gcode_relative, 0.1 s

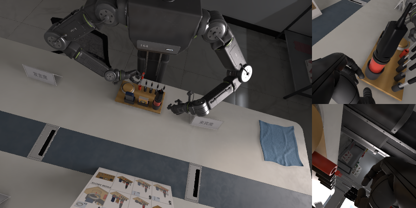R 120 -60 121, 42 88 -23, -91 42 -2, 0, tips 15 29 90, 16 46 91, 6 36 57, -9 35 51, -18 34 46. L 260 142 151, -69 -13 -71, -51 78 36, 11, tips 14 -23 90, 15 -56 91, 5 -36 62, -8 -33 56, -17 -33 50. Base. Camera 623 -45 935, -40 10 -91, -7 99 14

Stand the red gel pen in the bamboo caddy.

T1 G91 G1 X-0.4 Y0.0 Z-0.7
T2 G91 G1 X0.0 Y0.0 Z0.0 A0.0 B0.0 C0.0 S11.1
